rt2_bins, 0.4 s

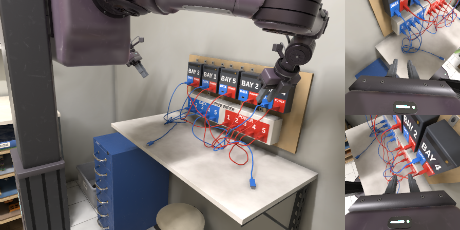R 552 -263 253, 23 54 -81, 93 -38 2, 30. L 451 356 240, 44 -44 -79, -70 -71 0, 26. Base. Camera -198 -737 453, 58 75 -31, 80 -59 5

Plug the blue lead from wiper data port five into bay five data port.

0 115 117 124 123 130 217 186 128 128 128 128 128 128 194 128 128 128
